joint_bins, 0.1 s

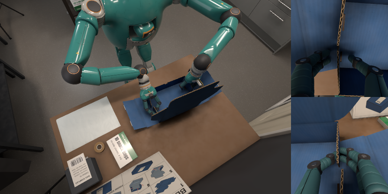R joints 98 59 -89 121 -156 75 12, 580 -126 27, 77 2 -64, 1 -100 -1, 0, tips 0 -9 145, 12 6 146, -12 6 146. L joints 103 53 -75 96 -91 85 -25, 521 120 31, -1 0 -100, -1 -100 0, 44, tips 0 31 145, 12 -31 146, -12 -30 147. Torso joints 399. Base. Camera 783 -288 808, -36 18 -92, 42 91 1

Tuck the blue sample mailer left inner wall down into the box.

128 128 128 128 128 128 128 0 128 128 128 128 128 128 128 128 128 130 133 132 134 130 128 130 90 128 128 128 128 129 128 128 128 128 128 128 128 128
